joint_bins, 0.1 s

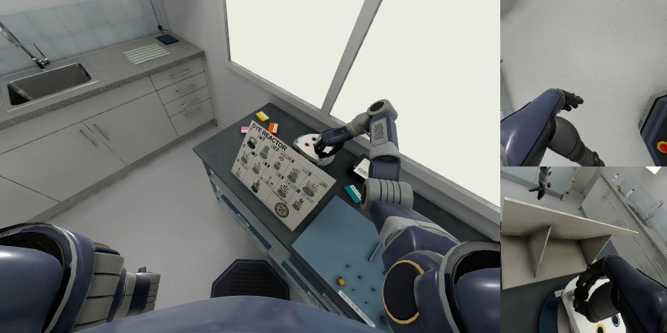R joints 27 59 -17 36 52 -103 -101, 571 -295 1002, 0 2 -100, 1 100 2, 18, tips 15 30 124, 24 62 126, 6 63 125, -10 42 56, -22 42 51. L joints 96 17 0 22 -7 -34 -33, 29 467 594, -38 -44 -81, -38 -73 57, 96, tips 15 12 123, 21 -106 124, 4 -106 125, -13 -107 122, -28 -104 102. Torso joints 721. Base. Camera 105 3 1571, 57 2 -82, 4 -100 0

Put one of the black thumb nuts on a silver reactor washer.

128 128 128 128 128 128 128 7 128 128 128 128 128 128 128 128 128 128 128 128 128 128 128 128 128 128 128 128 128 128 255 128 128 128 128 128 128 128 128 128 128 128 128 128 128 128 128 128 128 128
